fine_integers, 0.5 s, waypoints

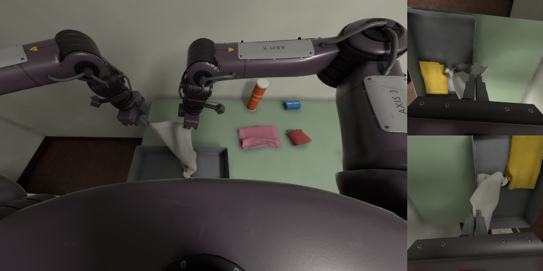R 412 62 306, 4 21 -98, -100 2 -4, 3. L 415 231 317, 3 -10 -99, 100 -2 4, 2. Base. Head 0 62. Camera 121 2 771, 47 0 -88, 0 -100 0
41156,6189,30646,-20744,21123,1791,306,41525,23146,31731,21737,21322,-710,234,0,0,0,8,10822

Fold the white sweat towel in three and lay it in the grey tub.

43237,2515,30638,-20493,21379,1784,13,43927,19531,31772,21959,21107,-749,0,-1900,2655,176,0,10822
